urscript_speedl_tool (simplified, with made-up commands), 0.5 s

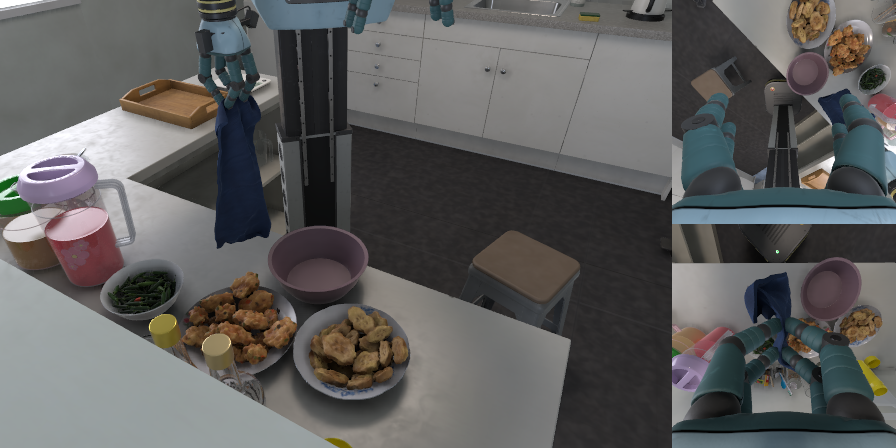R -185 296 778, 2 100 3, 87 0 -49, 0, tips 18 -8 131, 19 7 131, -19 3 131, -19 -12 131. L 87 143 673, 0 100 0, -96 0 -27, 112, tips 19 66 131, 19 -66 131, -19 -66 131, -19 66 131. Camera 678, 0 60 80, 100 1 0

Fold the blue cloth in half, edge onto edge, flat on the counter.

right: speedl(in_tool([0.000, 0.000, 0.000, 0.00, 0.00, 0.00]), a=5)
right: rq_move(255)
right: set_thumb([0.000, 0.000, 0.000])
right: set_index([0.000, 0.000, 0.000])
right: set_middle([0.000, 0.000, 0.000])
right: set_ring([0.000, 0.000, 0.000])
left: speedl(in_tool([0.000, 0.000, 0.000, 0.00, 0.00, 0.00]), a=5)
left: rq_move(0)
left: set_thumb([0.000, 0.000, 0.000])
left: set_index([0.000, 0.000, 0.000])
left: set_middle([0.000, 0.000, 0.000])
left: set_ring([0.000, 0.000, 0.000])
